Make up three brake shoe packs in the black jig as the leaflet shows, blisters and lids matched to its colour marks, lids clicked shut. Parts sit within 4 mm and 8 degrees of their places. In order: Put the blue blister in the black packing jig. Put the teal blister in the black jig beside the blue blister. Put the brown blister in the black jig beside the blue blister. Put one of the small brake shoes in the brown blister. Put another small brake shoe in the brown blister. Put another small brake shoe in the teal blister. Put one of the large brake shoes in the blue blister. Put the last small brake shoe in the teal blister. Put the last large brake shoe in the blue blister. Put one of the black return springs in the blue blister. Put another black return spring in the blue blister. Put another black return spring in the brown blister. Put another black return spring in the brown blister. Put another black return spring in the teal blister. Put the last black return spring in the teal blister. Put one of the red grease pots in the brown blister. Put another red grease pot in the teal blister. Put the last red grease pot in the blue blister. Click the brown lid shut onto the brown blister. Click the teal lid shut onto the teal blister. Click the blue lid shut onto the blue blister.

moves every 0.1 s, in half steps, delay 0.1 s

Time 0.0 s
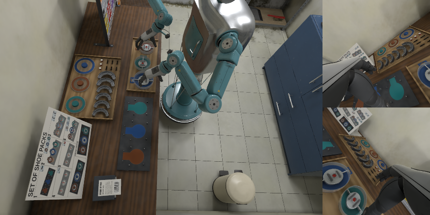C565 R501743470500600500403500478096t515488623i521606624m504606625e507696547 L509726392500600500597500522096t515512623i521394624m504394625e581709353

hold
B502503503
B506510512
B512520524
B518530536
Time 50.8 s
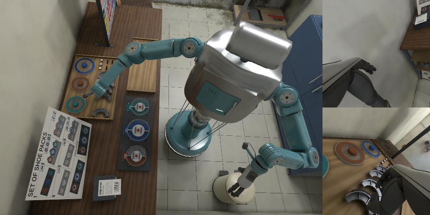C565 R431779404501600500483500598007t517531606i518562608m507543574e487708425 L607726264500600500553500585096t515512623i521394624m504394625e687709288

R502538499
R500546497
R499540498
R500522500
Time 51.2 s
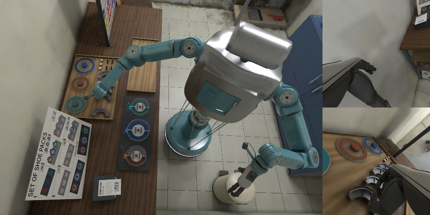C565 R431787404501600500482500598007t517531606i518562608m507543574e488712420 L607726264500600500553500585096t515512623i521394624m504394625e687709288

hold
R500502500
Rt500502501i500497500
Rt500505501i500495500
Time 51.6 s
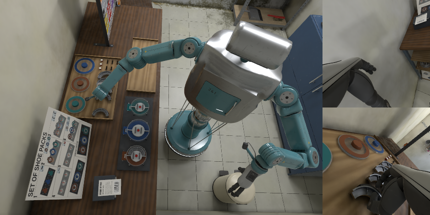C565 R431789404500600500482500598006t517531606i518562608m507543574e488712420 L607726264500600500553500585096t515512623i521394624m504394625e687709288

Ri500495500
Ri501495500
Ri501494500
Rt501502500
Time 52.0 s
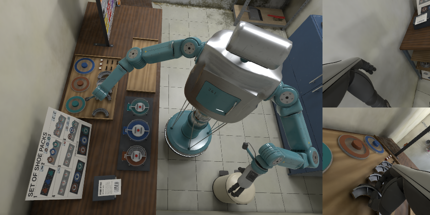C565 R431789404500600500482500598000t517536607i519557608m507543574e488712420 L607726264500600500553500585096t515512623i521394624m504394625e687709288

Rt500500499i500500499
Rt501502498i501496497m500500499
Rt501507495i502491494m500500497
Rt501511494i502488493
Rm500500497
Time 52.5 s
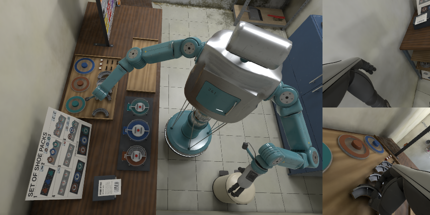C565 R431789404500600500482500598000t518536606i520554608m507543572e488712420 L607726264500600500553500585096t515512623i521394624m504394625e687709288

Rt501512494i501488493m500500497
Rm500500497
Rm500500497
Rm500500497
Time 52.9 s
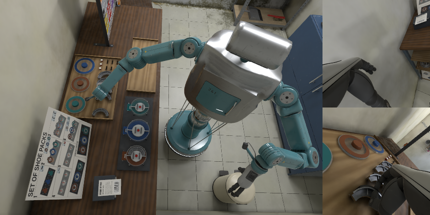C565 R431789404500600500482500598000t517536606i519554608m507543569e488712420 L607726264500600500553500585096t515512623i521394624m504394625e687709288

hold
Rm500500497
R500498500
R500482500
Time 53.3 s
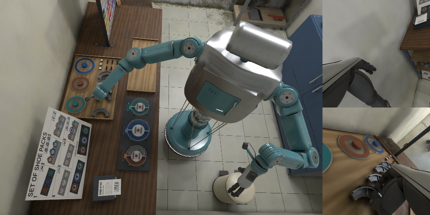C565 R431789404500600500482500598000t517536606i519554608m507544565e488712420 L607726264500600500553500585096t515512623i521394624m504394625e687709288

R502462499m500501498e491474520
R507432489500496500500
R513414474500488500500
R526434449497462500500
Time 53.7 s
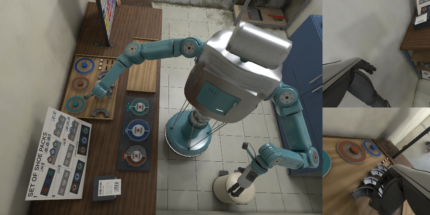C565 R432776401500600500478500598000t517536606i519554608m507544563e486705426 L607726264500600500553500585096t515512623i521394624m504394625e687709288

R538466426496434498500
R549484410498422497500
R553488402498420497500
R553490399496420498500
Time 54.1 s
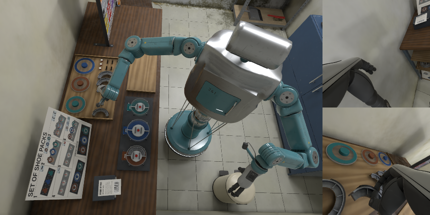C565 R442770383502600498431502573000t517536606i519554609m507544563e486703431 L607726264500600500553500585096t515512623i521394624m504394625e687709288

R551492401496420498500
R553494399496420495500
R555494395496420495500e497502480
R555494395498420497500
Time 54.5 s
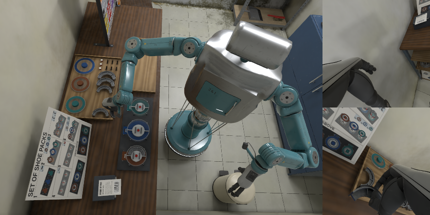C565 R452769364505600498404505528000t517536606i519554609m507544563e486703430 L607726264500600500553500585096t515512623i521394624m504394625e687709288

R555498398498420497500
R552500398499420496500
R552500398499420496500
R553502397501420494500
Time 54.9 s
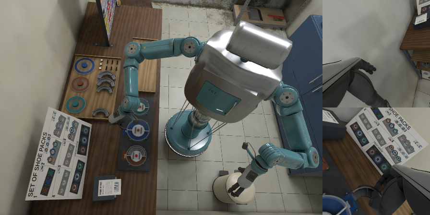C565 R464769342507600502405507469000t517536606i519554609m507544563e486706423 L607726264500600500553500585096t515512623i521394624m504394625e687709288

R555506395501420494500
R555508395499420496500e503508433
R553510399500420497500
R551510401502420496500i503487491m500501500
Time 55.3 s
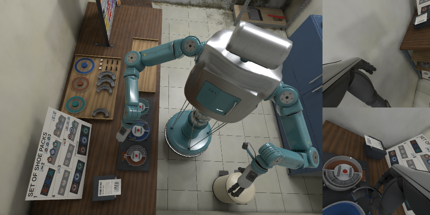C565 R478770318507599508446511416000t517536606i519554609m507544563e487709407 L607726264500600500553500585096t515512623i521394624m504394625e687709288

R553514399503420498500
R551514401502422499500
R549514407502428499500
R537510430500446500500
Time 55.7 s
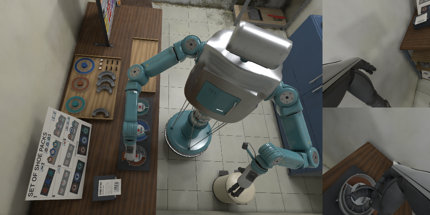C565 R488773299503599513494513401000t517536606i519554608m507545563e491710390 L607726264500600500553500585096t515512623i521394624m504394625e687709288

R525506457500464500500
R511502481500482500500
R502500493
hold
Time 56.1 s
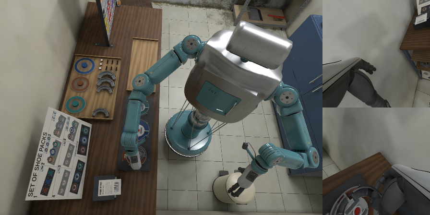C565 R493774291501599514516514402000t517536606i519554608m507545563e498710377 L607726264500600500553500585096t515512623i521394624m504394625e687709288

hold
R501514502496504498500
R502528503493508495500
R501538504498506494500
R500540503503502498500
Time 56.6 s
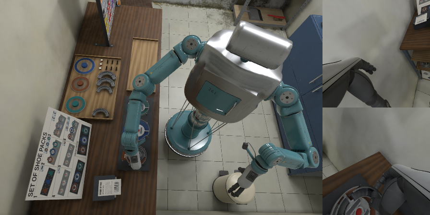C565 R493777291503599511514511402000t517536606i519554608m507545563e499712378 L607726264500600500553500585096t515512623i521394624m504394625e687709288

R501526494
R501510489498500501500
R500500484490500500500
R498502488483500501500
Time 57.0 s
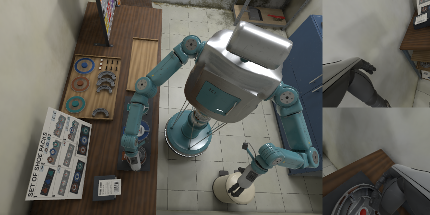C565 R493783290504599512513511402000t517536606i519554608m507545563e502714375 L607726264500600500553500585096t515512623i521394624m504394625e687709288

R498504497471500502500
R499506506466500502500
R501504507476500501500
hold
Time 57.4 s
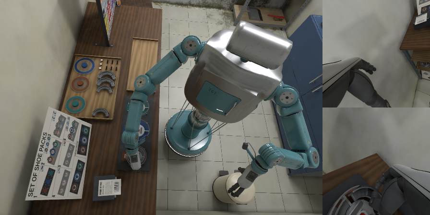C565 R493784289503600493513493401000t517536606i519554608m507545563e500719383 L607726264500600500553500585096t515512623i521394624m504394625e687709288

R500500500
hold
Rt502509496i502490493
Rt501503499i501496498
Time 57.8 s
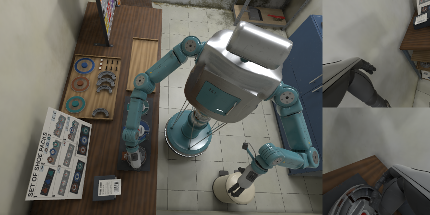C565 R493784289503599489513489401000t517536606i519554608m507545563e500720385 L607726264500600500553500585096t515512623i521394624m504394625e687709288

Rt500499500i500501500
Rt499498500i499502500
Rt499498500i499503500
Rt500498500i499503500
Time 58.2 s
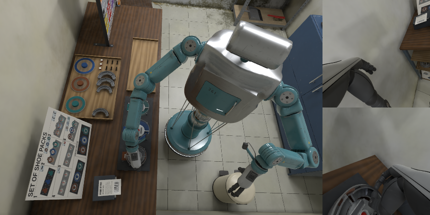C565 R493784289503599489513489401000t517535607i519555609m507545563e500720385 L607726264500600500553500585096t515512623i521394624m504394625e687709288

Rt500495501i498507499m500499503
Rt500497500m500498507
Rt500499500m500498507
Ri500501500m500499507
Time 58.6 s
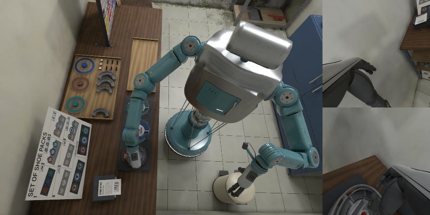C565 R493784289503599489513489401007t517531607i518561608m507544566e500720385 L607726264500600500553500585096t515512623i521394624m504394625e687709288

Rm500500505
hold
hold
R500484500
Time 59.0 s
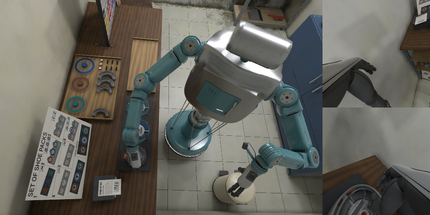C565 R493784289503599489513489401006t517531607i518562608m507543573e500720385 L607726264500600500553500585096t515512623i521394624m504394625e687709288

R500464503500502500500t501499500i500501500e480480513
R492446519500514500500
R484444541502530499500
R473460570503550498500m499500501e476504585
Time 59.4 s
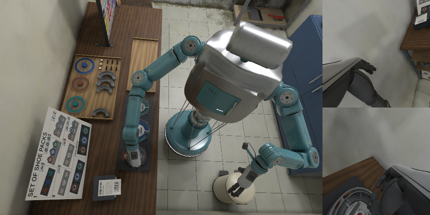C565 R492775291502599489506489401007t518531606i518563608m507543574e493715392 L607726264500600500553500585096t515512623i521394624m504394625e687709288

R464480590503570498500e487520597
R456488599502580499500e495518593
R456490599503582500500
R457492600503582500500
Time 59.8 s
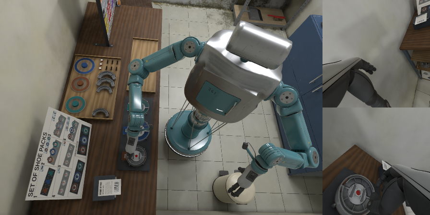C565 R483771311498600491457491410007t518531607i518563608m506543574e492719411 L607726264500600500553500585096t515512623i521394624m504394625e687709288

R459492599503582500500
R455494602503580498500
R454498606503580498500
R455500607503582498500e500494533
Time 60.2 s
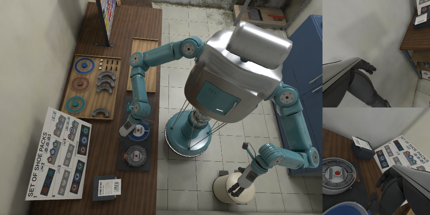C565 R475769329495600494418492444007t518531607i518563608m506543574e492719420 L607726264500600500553500585096t515512623i521394624m504394625e687709288

R456500606503582498500
R455502604505582496500e496488521
R455504604503582495500e496488518
R455504604502582496500e499492518
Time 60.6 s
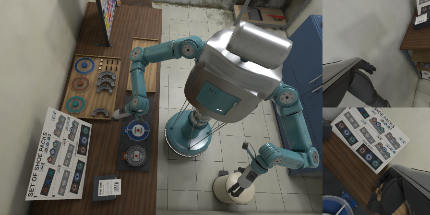C565 R464768355494600498400494508007t518531607i518563608m506543574e492716428 L607726264500600500553500585096t515512623i521394624m504394625e687709288

R456506606502582496500
R453510608502582496500
R454514610502580496500
R456518606500580497500
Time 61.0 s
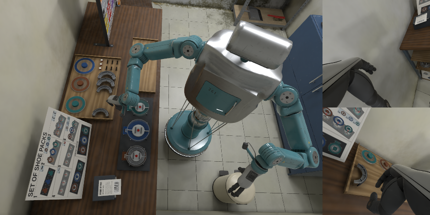C565 R455769374496600500418496557007t518531607i518563608m506543574e492716431 L607726264500600500553500585096t515512623i521394624m504394625e687709288

R458520602500582497500
R460526601499582496500
R457528600499580498500e499500498
R459528599499576498500
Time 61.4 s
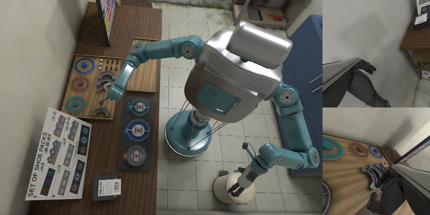C565 R445773397499600501465499594007t518531607i518563608m506543574e493716433 L607726264500600500553500585096t515512623i521394624m504394625e687709288

R461524592497570500500
R473520570500554500500
R482514545500534500500
R491506520501516502500
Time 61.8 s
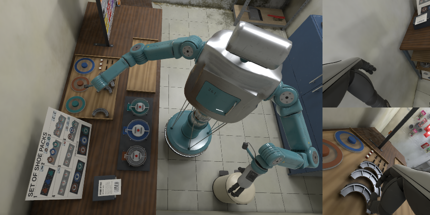C565 R437778416500600500515500599007t518531607i518563608m506543574e492716430 L607726264500600500553500585096t515512623i521394624m504394625e687709288

R497502505
hold
hold
hold
hold
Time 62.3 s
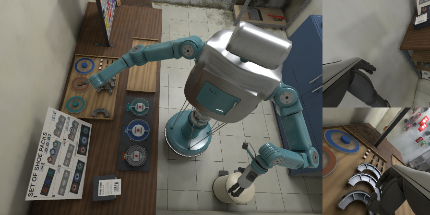C565 R436779418500600500522500598007t518531607i518563608m506543574e491716429 L607726264500600500553500585096t515512623i521394624m504394625e687709288

R502500499
hold
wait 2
R502508499
R502520499500502500500
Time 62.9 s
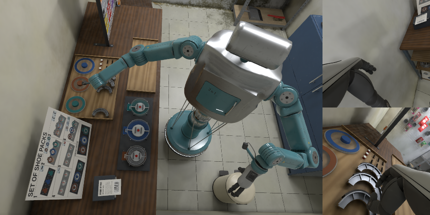C565 R436779418500600500522500598007t518531607i518563608m506543574e492716429 L607726264500600500553500585096t515512623i521394624m504394625e687709288

R502532499500504500500
R502536499
R503534498
R502524499
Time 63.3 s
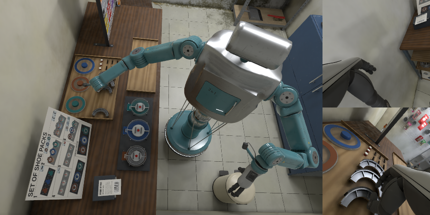C565 R437785418500600500524500597007t518531607i518563608m506543574e492718426 L607726264500600500553500585096t515512623i521394624m504394625e687709288

R500514500
hold
hold
Rt500503500i500497500
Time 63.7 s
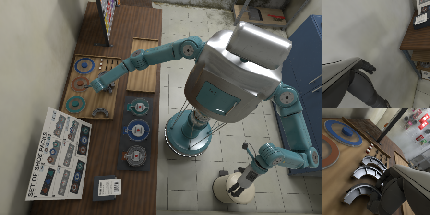C565 R437789418500600500524500597007t518531606i518563608m506543574e493720424 L607726264500600500553500585096t515512623i521394624m504394625e687709288

Rt499505500i500495500
Rt500505500
Rt500503500i501495500
Ri501495500
Rt500501500i501495500
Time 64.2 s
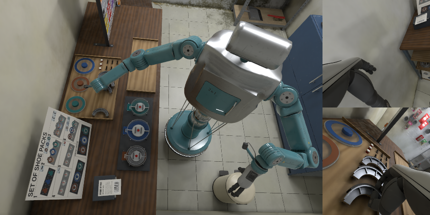C565 R437789418500600500524500597000t518536606i518559608m506543574e493720424 L607726264500600500553500585096t515512623i521394624m504394625e687709288

Rt500502500i500499500
Rt500498500i500499499
Rt501503498i501495497m500500498
Rt501507495i502490494m501500497
Rt501511493i502488492
Ri501489493m500500497
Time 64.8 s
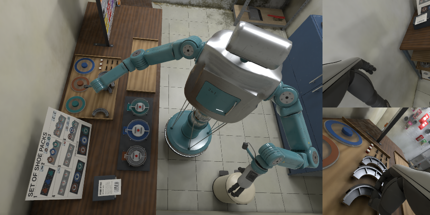C565 R437789418500600500524500597000t518536605i520554607m506543572e493720424 L607726264500600500553500585096t515512623i521394624m504394625e687709288

Rt501512494i501488493m500500497
Rm500500497
Rm500500497
Rm500500497
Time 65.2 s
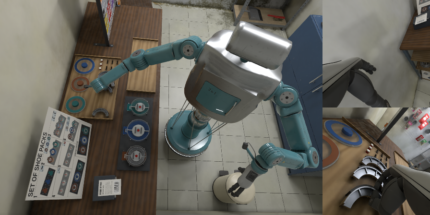C565 R437789418500600500524500597000t517537606i519554608m506543569e493720424 L607726264500600500553500585096t515512623i521394624m504394625e687709288

hold
R500498500m500500497
R500482500
R500462497
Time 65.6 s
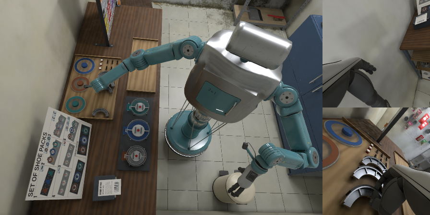C565 R437789418500600500524500597000t517537606i519554608m506543566e493720424 L607726264500600500553500585096t515512623i521394624m504394625e687709288

R498432488500496500500m500501498
R497416474499488498500
R495436448496462498500
R492470422496434498500
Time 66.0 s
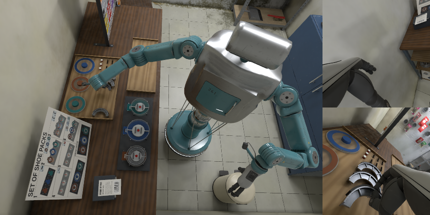C565 R436776415500600500520500598000t517537606i519554608m506544563e491716429 L607726264500600500553500585096t515512623i521394624m504394625e687709288

R490488406499420498500e495494491
R489492399496420498500e493492485
R494492403496420498500
R502494409496420498500
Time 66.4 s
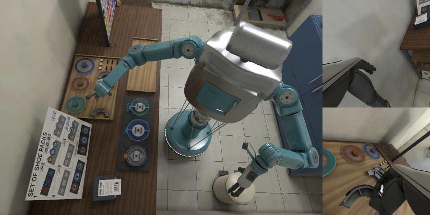C565 R435771393502600498460502592000t517537606i519554608m506544563e490714427 L607726264500600500553500585096t515512623i521394624m504394625e687709288

R511496420496420498500
R520496428496420495500
R529498436496420495500
R535500444498420497500
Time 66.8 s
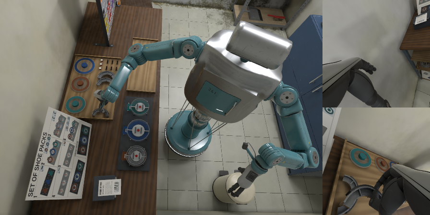C565 R437770378505600499419505559000t517537606i519554608m506544563e490713428 L607726264500600500553500585096t515512623i521394624m504394625e687709288

R542500454498420497500
R551500462499420496500
R560500470499420496500e495456542
R568502477499420496500
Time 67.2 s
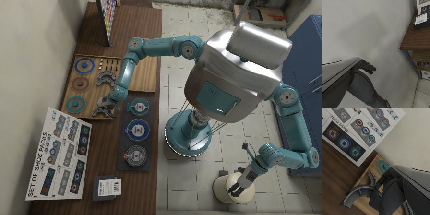C565 R446770368507600503400507503000t517537606i519554608m506544563e490709436 L607726264500600500553500585096t515512623i521394624m504394625e687709288

R576504486501420494500
R583508495501420494500
R591510505502420496500
R600510513502420496500
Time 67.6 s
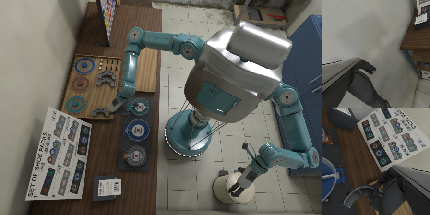C565 R463771365506599508417510446000t517537606i519554608m506544563e489699444 L607726264500600500553500585096t515512623i521394624m504394625e687709288

R600510517502422496500
R595512517502428496500
R571508513503446498500
R545504508503466498500
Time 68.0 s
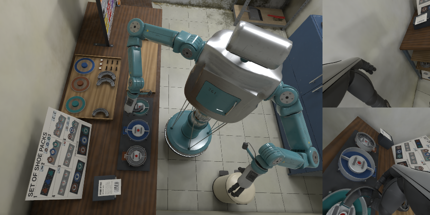C565 R483774368502599513460512409000t517537606i519554608m506544563e489688448 L607726264500600500553500585096t515512623i521394624m504394625e687709288

R521504504500482497500
hold
R500500500
hold
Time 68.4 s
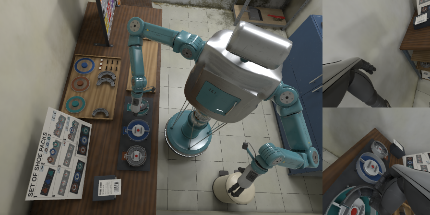C565 R489774369500599513476513404000t517537606i519554608m506544563e489687449 L607726264500600500553500585096t515512623i521394624m504394625e687709288

R500500500500502500500
R499514506494508499500
R500530510489512496500
R502538509495508497500
R502540503503502498500
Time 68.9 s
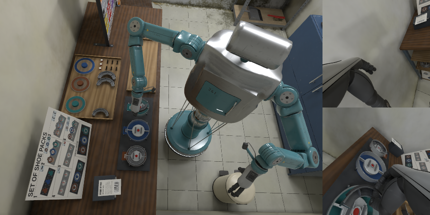C565 R489777370502600509471510405000t517537606i519554608m506544563e489687449 L607726264500600500553500585096t515512623i521394624m504394625e687709288

R501526494
R498508488498500501500
R497500487490500503500
R497500487483500501500
